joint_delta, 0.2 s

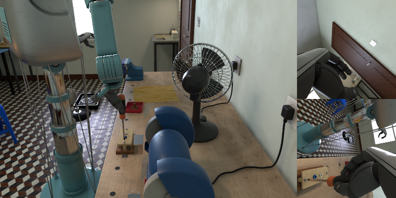R joints -40 93 -64 62 -145 -77 147, 52 -614 203, 44 -3 -90, 4 100 -2, 21, tips 20 29 124, 21 64 125, 4 65 125. L joints 32 57 -98 118 -55 -94 114, 380 298 254, 71 25 -65, -64 -13 -75, 31, tips 15 -24 124, 21 -70 126, 4 -70 125. Torso joints 597. Base. Camera -321 -1303 577, 54 74 -41, 80 -59 -2

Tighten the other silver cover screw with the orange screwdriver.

R500500499501501500500485t499518494i500488497m500495498 L500500500500500500500499t500500500i500499500m500500500 B500500500
